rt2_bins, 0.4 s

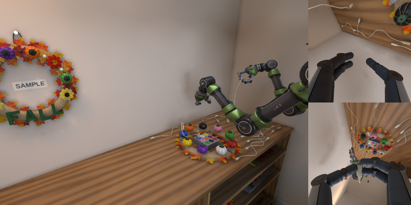R 604 -148 381, 19 77 -61, -89 -12 -44, 5, tips 0 -12 129, 12 10 129, -12 11 130. L 711 148 245, 45 -68 -58, 26 72 -64, 30, tips 0 24 145, 12 -23 146, -12 -23 147. Base. Camera -93 1071 630, 81 -49 -31, -53 -85 -3

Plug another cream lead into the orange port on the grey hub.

0 149 164 76 150 134 103 255 128 128 128 128 128 128 128 128 128 128 128 128 128 128 128 195 128 128 128 128 128 128 128 128 128 128 128 128
